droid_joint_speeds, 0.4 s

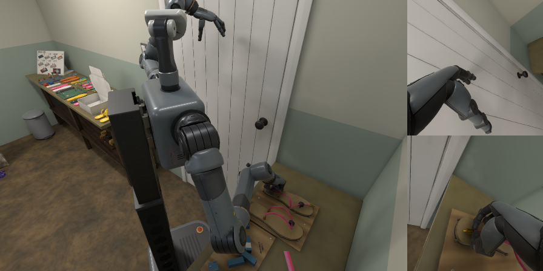R joints 1 38 -48 111 -7 -59 55, 464 -142 23, 2 -4 -100, 99 10 1, 0, tips 16 36 108, 24 52 109, 6 44 68, -13 42 60. L joints -22 92 87 125 108 -97 12, 353 372 659, 27 19 -95, -91 37 -19, 96, tips 17 13 122, 29 -106 123, 6 -107 125, -18 -107 121. Torso joints 762. Base. Camera -68 -663 848, 27 77 -58, 94 -35 -3

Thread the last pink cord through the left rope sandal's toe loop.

[0.00, 0.00, 0.00, 0.00, 0.00, 0.00, 0.00, 0.96, -0.001, -0.020, 0.003, 0.003, 0.031, 0.005, 0.000, 0.000, 0.016, 0.000, -0.003, 0.013, 0.00, 0.00, 0.00, 0.00, 0.00, 0.00, 0.00, 0.00, 0.000, 0.000, 0.000, 0.000, 0.000, 0.000, 0.000, 0.000, 0.000, 0.000, 0.000, 0.000, 0.000, 0.000, 0.000, 0.000]
